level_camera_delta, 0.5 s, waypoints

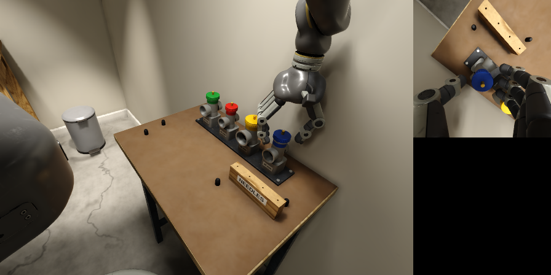R 215 320 442, -3 100 -3, -98 -2 21, 66, tips 0 -45 175, 30 43 178, 0 44 178, -30 43 178. Camera 458, 2 61 79, 100 -3 0

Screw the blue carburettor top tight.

R499500499500497500483t500511500i500489500m500490500r500489500
